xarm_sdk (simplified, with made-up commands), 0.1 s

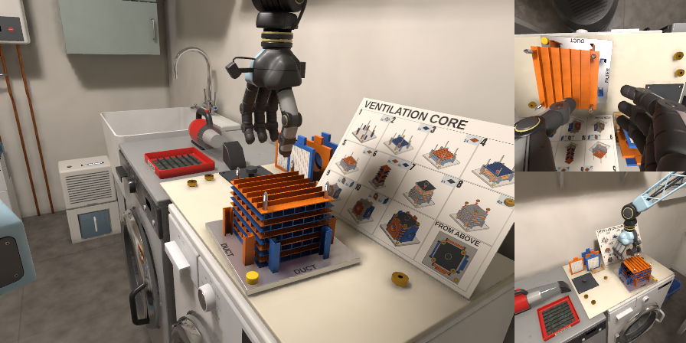R 631 -101 217, 1 1 -100, 40 92 1, 73, tips 0 -55 176, 30 43 178, 0 42 178, -30 43 178. Base. Camera 92 -519 402, 71 60 -36, 65 -76 3
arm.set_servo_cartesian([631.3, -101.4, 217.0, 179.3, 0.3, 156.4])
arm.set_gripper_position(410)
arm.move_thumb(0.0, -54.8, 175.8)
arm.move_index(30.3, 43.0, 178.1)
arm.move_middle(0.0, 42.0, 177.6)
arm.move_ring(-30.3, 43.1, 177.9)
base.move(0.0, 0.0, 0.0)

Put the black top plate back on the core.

arm.set_servo_cartesian([667.2, -60.8, 213.4, 178.3, 0.3, 157.2])
arm.set_gripper_position(313)
arm.move_thumb(0.0, -44.4, 175.8)
arm.move_index(30.3, 35.1, 178.1)
arm.move_middle(0.0, 34.1, 177.6)
arm.move_ring(-30.3, 34.4, 177.8)
base.move(0.1, -0.1, 0.0)
